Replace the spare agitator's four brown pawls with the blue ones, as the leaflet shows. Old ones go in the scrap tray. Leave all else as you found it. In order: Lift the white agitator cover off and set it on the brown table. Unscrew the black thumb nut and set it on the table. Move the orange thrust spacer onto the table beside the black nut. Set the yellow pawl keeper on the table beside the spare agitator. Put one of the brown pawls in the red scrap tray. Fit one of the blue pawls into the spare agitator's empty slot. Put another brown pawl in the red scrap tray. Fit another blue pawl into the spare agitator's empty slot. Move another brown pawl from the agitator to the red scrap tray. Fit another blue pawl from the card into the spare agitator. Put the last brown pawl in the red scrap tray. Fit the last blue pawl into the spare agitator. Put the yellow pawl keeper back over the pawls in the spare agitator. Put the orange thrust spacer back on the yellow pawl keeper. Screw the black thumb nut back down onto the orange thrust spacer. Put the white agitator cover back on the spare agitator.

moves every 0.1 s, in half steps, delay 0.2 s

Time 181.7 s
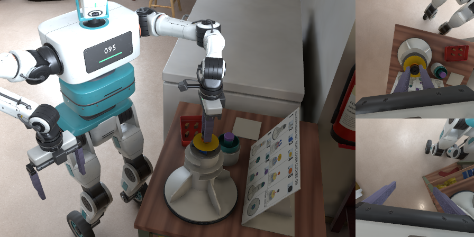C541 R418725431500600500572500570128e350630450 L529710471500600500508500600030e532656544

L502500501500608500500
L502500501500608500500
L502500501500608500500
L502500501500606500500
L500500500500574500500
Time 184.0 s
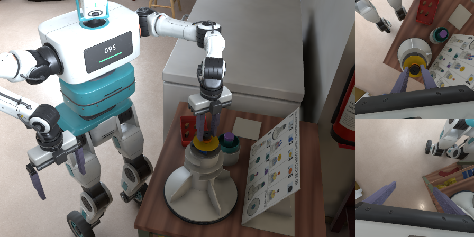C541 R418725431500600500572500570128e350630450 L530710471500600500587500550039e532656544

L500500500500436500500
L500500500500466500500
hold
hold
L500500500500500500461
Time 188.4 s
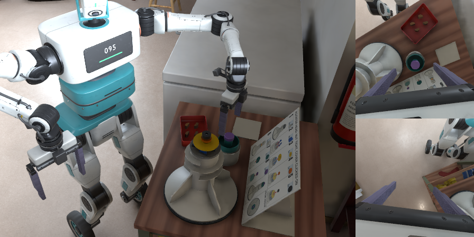C541 R418725431500600500572500570128e350630449 L557743519500600501554500584127e549672593

hold
hold
hold
hold
hold
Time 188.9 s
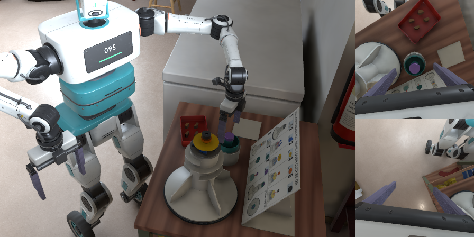C541 R418725431500600500572500570128e350630449 L557749519500600500554500584127e549673593

L502510497
L504518493500502500500
L503522495
L504520498500502500500
L503522499
L501522498
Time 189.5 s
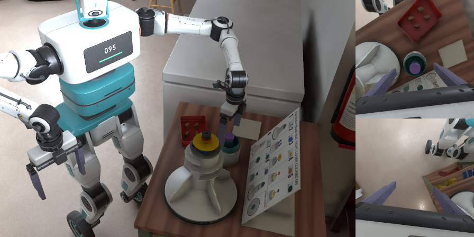C541 R418725431500600500572500570128e350630449 L558753518500600500555500584127e549675592

L501520498
L500520500
L500522500
L500522500
L501520498
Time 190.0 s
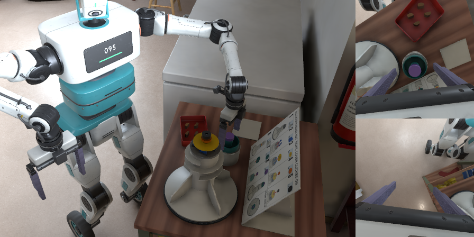C541 R418725431500600500572500570128e350630450 L558759518500600500555500584127e549678591

L500522500
L500524500
L500528500
L500544500
L500558500
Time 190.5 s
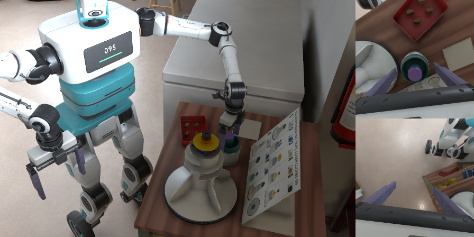C541 R418725431500600500572500570128e350630450 L559766518500600500555500584127e548680590

L500556500
L500548500
L500536500
L500524500
L500512500
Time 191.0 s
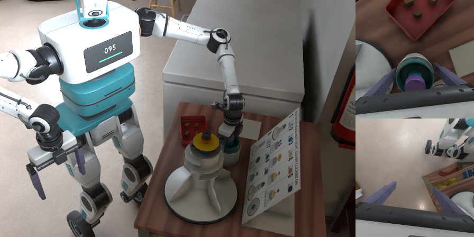C541 R418725431500600500572500570128e350630449 L558779518500600501555500584127e547686588

L500504500
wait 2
L500500500500500500460
L500500500500500500460
L500500500500500500460
L500500500500500500460
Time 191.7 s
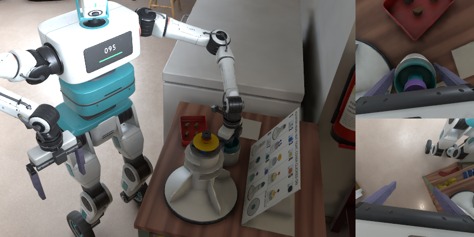C541 R418725431500600500572500570128e350630449 L558781518500600500555500584127e547687587

L500500500500500500490
L500500500500500500490
L500500500500500500490
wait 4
L500486500
L500468500
L501442498
L498422499
